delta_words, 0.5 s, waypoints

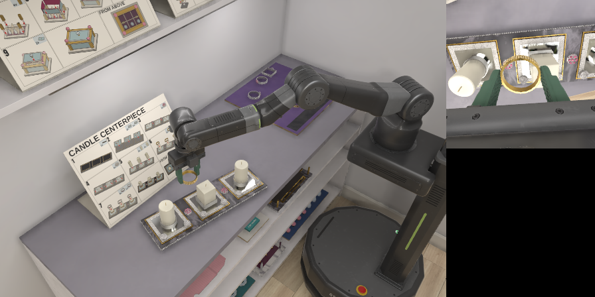R -120 954 890, 0 100 0, 80 0 59, 54. Base. Camera 1107, 0 68 73, 100 1 0

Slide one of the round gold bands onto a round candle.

R left 1 down 1 near 2 tipaway 0 close 10 B497579501
